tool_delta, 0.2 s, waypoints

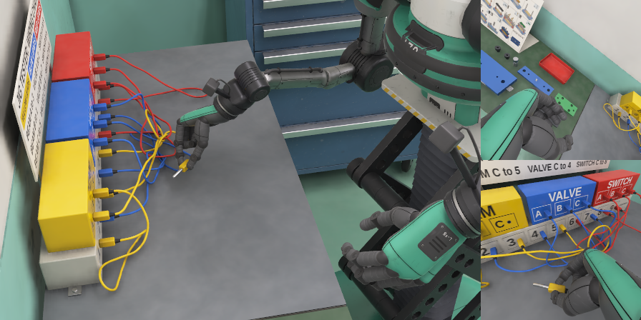R -143 865 1084, -27 83 -48, -79 10 61, 2, tips 15 34 124, 16 58 125, 7 45 63, -10 41 56, -21 41 51. L 134 621 608, -48 57 67, 55 -40 73, 25, tips 15 -26 124, 21 -67 126, 4 -67 125, -12 -68 122, -27 -69 109. Base. Camera 939, -2 62 78, 100 3 0

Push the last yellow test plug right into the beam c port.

R521505492494501518498t502517494i503483493m500499500r500501499l500501500 L500500500500500500501m500500500r500500500l500500500 B500500500
